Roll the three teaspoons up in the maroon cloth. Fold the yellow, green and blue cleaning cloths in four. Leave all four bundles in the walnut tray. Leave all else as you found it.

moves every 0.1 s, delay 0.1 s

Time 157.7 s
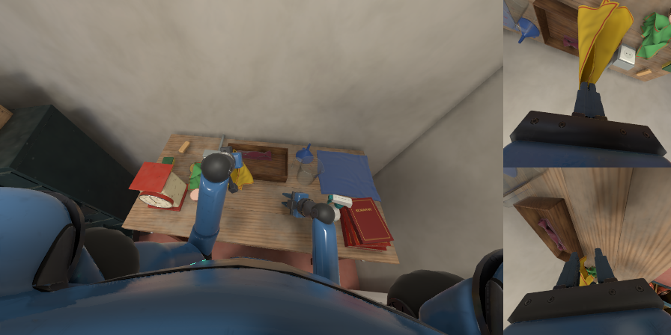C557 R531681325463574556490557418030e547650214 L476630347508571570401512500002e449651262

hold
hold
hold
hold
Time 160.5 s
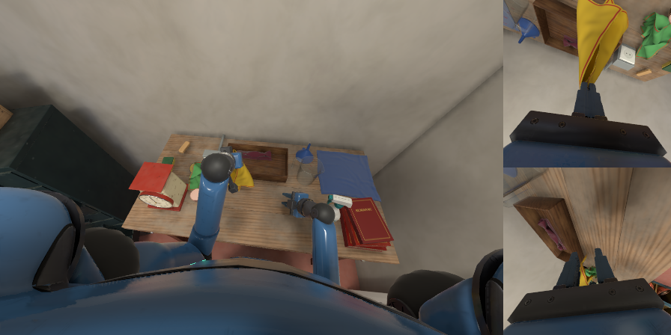C557 R531681325463574556490557418030e547650214 L476630347508571570401512500002e449651262

hold
hold
hold
hold
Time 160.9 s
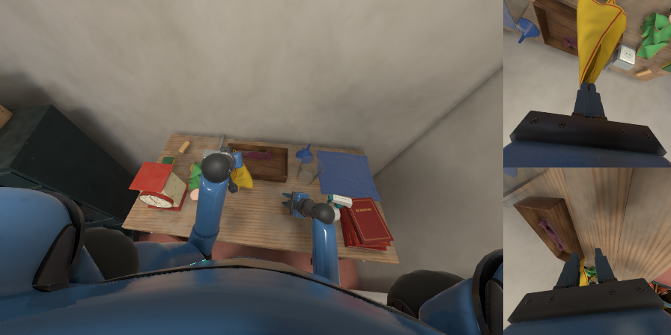C557 R531681325463574556490557418030e547650214 L476630347508571570401512500002e449651262

hold
hold
hold
hold
hold
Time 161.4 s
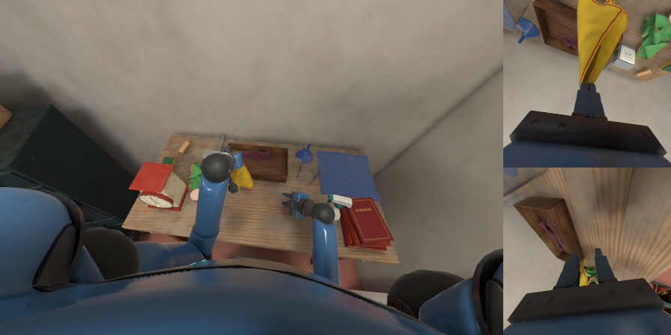C557 R531681325463574556490557418030e547650214 L476630347508571570401512500002e449651262

hold
hold
hold
hold
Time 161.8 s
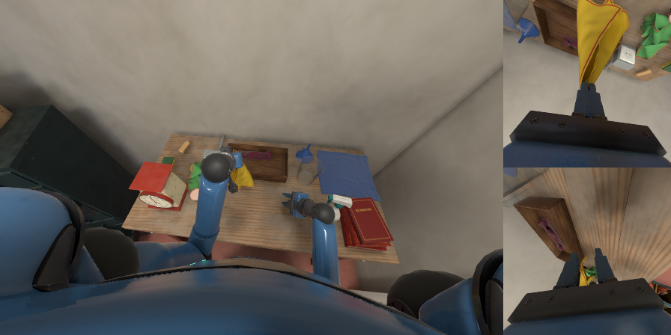C557 R531681325463574556490557418030e547650214 L476630347508571570401512500002e449651262

hold
hold
hold
hold
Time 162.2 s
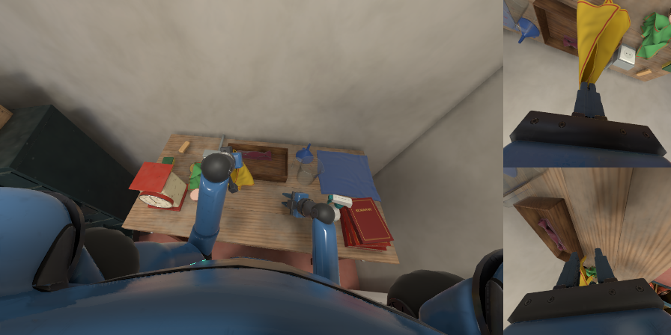C557 R531681325463574556490557418030e547650214 L476630347508571570401512500002e449651262

hold
R496500500500500502514
R492501499501501505500
R486503499501501511500
